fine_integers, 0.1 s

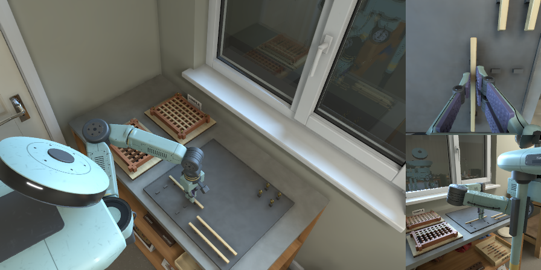R 573 60 38, 0 0 -100, -99 -14 0, 9. Base. Camera 141 -542 1250, 41 52 -75, 81 -58 4
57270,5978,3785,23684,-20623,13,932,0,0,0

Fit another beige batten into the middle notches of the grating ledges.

57270,5978,4185,23670,-20619,41,0,12,5,0
